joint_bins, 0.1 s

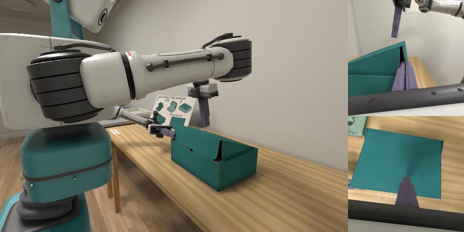R joints 100 11 -88 78 -92 91 65, 538 -15 226, 20 0 -98, 2 -100 0, 0. L joints 52 52 -79 70 -6 71 -108, 480 145 138, 3 -100 1, -99 -2 16, 2. Torso joints 371. Base. Camera 36 -558 405, 52 83 -20, 85 -53 0

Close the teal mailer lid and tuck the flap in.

126 121 127 111 129 128 118 1 128 128 128 128 128 128 128 0 128 128 128 128
